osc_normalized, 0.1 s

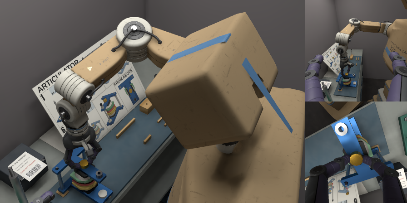R 424 -130 148, 0 0 -100, 68 74 0, 19, tips 0 -18 145, 0 18 146. L 359 184 503, -11 -99 -7, -99 12 -2, 126, tips 0 75 146, 0 -74 147. Base. Camera -2 473 1065, 24 -69 -68, -94 -33 1

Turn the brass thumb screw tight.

[0.000, 0.000, 0.000, 0.000, 0.000, 0.000, 0.93, 0.000, -0.078, 0.047, 0.000, 0.106, 0.080, 0.000, 0.000, 0.000, 0.000, 0.000, 0.000, -1.00, 0.000, 0.000, 0.000, 0.000, 0.000, 0.000, 0.000, 0.000, 0.000]
